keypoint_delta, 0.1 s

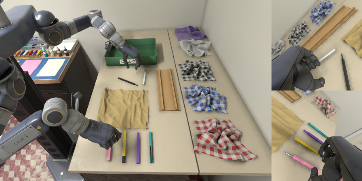R -151 582 327, 0 100 1, 100 0 -3, 22, tips 16 22 107, 16 73 108, 6 44 75, -10 40 66, -21 39 60. L -59 564 777, -1 100 0, -98 -1 18, 31, tips 15 -24 125, 21 -69 125, 4 -70 125, -12 -70 121, -28 -72 109. Base. Camera 641, -5 70 72, 100 7 0

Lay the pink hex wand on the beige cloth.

R500504501507499500493499501t501506500i501495500m500500500r500499501l500500499 L500500500496500501504500499t500500500i500499500m500500500r500500500l500500500
